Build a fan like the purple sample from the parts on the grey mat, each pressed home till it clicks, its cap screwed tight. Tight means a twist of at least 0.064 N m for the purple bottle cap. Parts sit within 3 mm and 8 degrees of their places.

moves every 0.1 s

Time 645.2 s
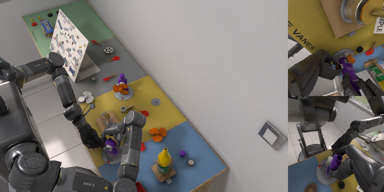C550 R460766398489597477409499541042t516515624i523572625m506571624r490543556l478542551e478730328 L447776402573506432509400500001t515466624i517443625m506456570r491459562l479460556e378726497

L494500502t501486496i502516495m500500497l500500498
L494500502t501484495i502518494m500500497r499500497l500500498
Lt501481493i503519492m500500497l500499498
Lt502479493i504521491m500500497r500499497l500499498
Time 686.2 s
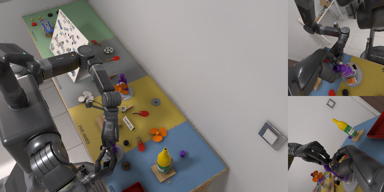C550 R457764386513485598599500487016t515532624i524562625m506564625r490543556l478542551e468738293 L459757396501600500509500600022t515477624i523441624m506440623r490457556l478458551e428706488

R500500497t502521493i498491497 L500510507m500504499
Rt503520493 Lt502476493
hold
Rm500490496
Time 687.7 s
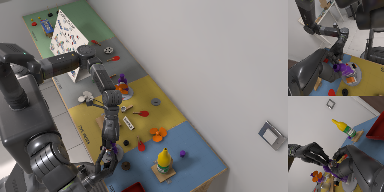C550 R457764384513484598599500487027t514526624i524568625m506569625r490543556l478541551e468737292 L459756396500600499510501600027t516476624i524434625m506434624r490457556l478458551e427707488

R496499481t501495500r500498507l501498506 L499476501t500504500i500495501m500494501r500503503l500500503
R496499476l501499503 L500459501i500496501r500502505l500501503
R496500476r500500503 L500464500i500497501m500498501l501503504e504479500
R497500482r500500502l500500502 L499483501i500498500r500500503l501502504e502488500
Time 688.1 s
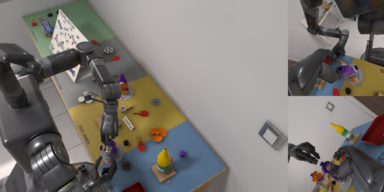C550 R456764376513484598599500487036t515521624i524572625m506572625r490541563l479540556e467733287 L459745396500600499510501600036t515480624i524429626m506428625r490460560l478460555e428701489

R498499491r500500502 Lt500499500m500499500r500499504l501501503
R500499497
Rr500500502l500500502 Lr500500502l500500502
L500500501r500500502
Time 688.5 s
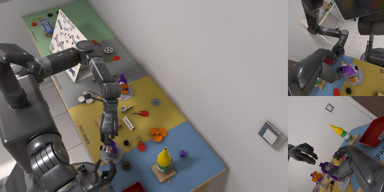C550 R455764373512484598599500487036t515521624i524572625m506572625r490541566l478539559e467731286 L458745397500600499510501600037t516479624i524427625m506427625r490459564l479461558e428700489

hold
Lr500500501
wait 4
R499499502
hold
hold
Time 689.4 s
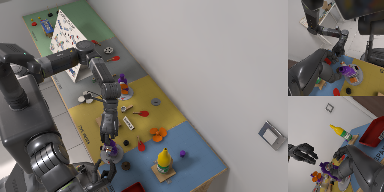C550 R455764374513484598599500487036t515521624i524572625m506572625r490541566l478539559e467731286 L458745397500600500510501600037t516479624i524427625m506427625r490459566l479461559e428700489

R499500501
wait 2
Rt500499500i500502500
Rt500493501i498510502m499491495
Rt500481501i496522501m499476477
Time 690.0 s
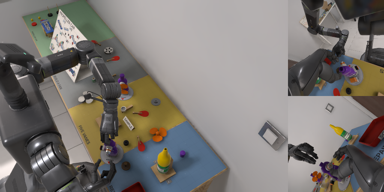C550 R455764374513484598599500487038t515519625i524575626m506570624r490541566l478539559e467732286 L458745397500600500510501600037t516479624i524427625m506427625r490459566l479461559e428700489

Rt500472500i494527499m500475462
Rt500475498i494522497m499485463
Rm500494477
Ri497504498m501499489
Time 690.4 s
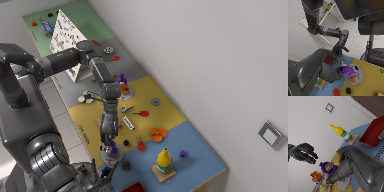C550 R455764374513484598599500487069t515490624i517603625m506544581r490541566l478539559e467732286 L458745397500600500510501600037t516479624i524427625m506427625r490459566l479461559e428700489

Rm501499494
Rm501500496
hold
hold
hold
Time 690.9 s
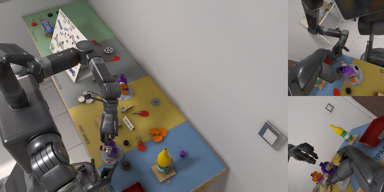C550 R455764374513484598599500487069t515488623i515601625m506544575r490541566l478539559e467732286 L458745397500600500510501600037t516479624i524427625m506427625r490459566l479461559e428700489

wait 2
R502491493499500496500t500502500i500502499
R506483484499500492500t500507501i500498500
R511470473498499485500t500507502i500498501m500500499
R515462469496498480500t500512502i500494501m500500497r500500498l501500498
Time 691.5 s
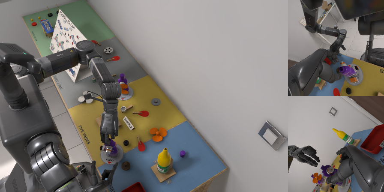C550 R457759368511485598599491488061t515494624i516597626m506544575r490541566l478539559e467725282 L458745397500600500510501600037t516479624i524427625m506427625r490459566l479461559e428700489

R519458474493497476500t500506500i500500499m499500500r500499500l501500500
R522461487490496475500t500505500i500495499m500500501
R526470504486493474500t500505497i499493494r500500501
R529481519483492476500t500509492i499490491
